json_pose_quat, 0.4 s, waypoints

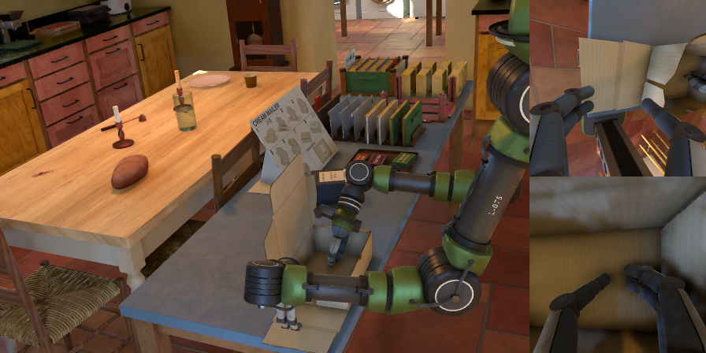R 552 -66 24, 28 11 -95, 8 -99 -9, 19, tips 0 -19 146, 12 17 146, -12 17 146. L 525 241 90, 3 -42 -91, 4 -91 42, 66, tips 0 42 145, 12 -40 147, -12 -41 147. Base. Camera 49 1240 915, 42 -81 -41, -90 -42 -11
{"right": {"position": [0.552, -0.066, 0.024], "rotation": [0.049, -0.988, -0.035, -0.143], "gripper": 0.019, "thumb": [0.000, -0.019, 0.146], "index": [0.012, 0.017, 0.146], "middle": [-0.012, 0.017, 0.146]}, "left": {"position": [0.525, 0.241, 0.090], "rotation": [0.216, 0.976, 0.024, 0.009], "gripper": 0.066, "thumb": [0.000, 0.042, 0.145], "index": [0.012, -0.040, 0.147], "middle": [-0.012, -0.041, 0.147]}, "base": [0.000, 0.000, 0.000]}

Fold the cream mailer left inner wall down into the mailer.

{"right": {"position": [0.551, -0.067, 0.011], "rotation": [0.052, -0.988, -0.036, -0.143], "gripper": 0.033, "index": [0.012, 0.018, 0.146], "middle": [-0.012, 0.045, 0.151]}, "left": {"position": [0.525, 0.256, 0.013], "rotation": [0.216, 0.976, 0.024, 0.007], "index": [0.012, -0.041, 0.147], "middle": [-0.012, -0.042, 0.147]}}
